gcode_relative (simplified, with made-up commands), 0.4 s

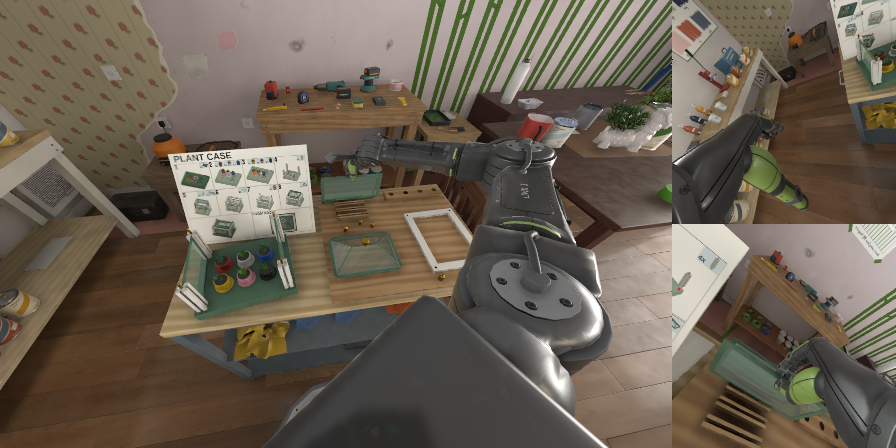R 552 -497 160, 15 -9 -99, 85 -49 17, 0, tips 15 42 124, 23 54 125, 6 53 125, -10 42 57, -22 41 51. L 279 424 345, 0 0 -100, -100 0 0, 96, tips 15 12 123, 21 -106 124, 4 -106 125, -13 -107 122, -28 -104 102. Base. Head -39 48. Camera 83 -50 626, 53 -42 -74, -63 -78 0

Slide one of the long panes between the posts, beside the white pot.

T1 G91 G1 X-52.5 Y52.3 Z54.8 A0.5 B1.2 C1.4 S0.0
T2 G91 G1 X-0.5 Y0.0 Z0.1
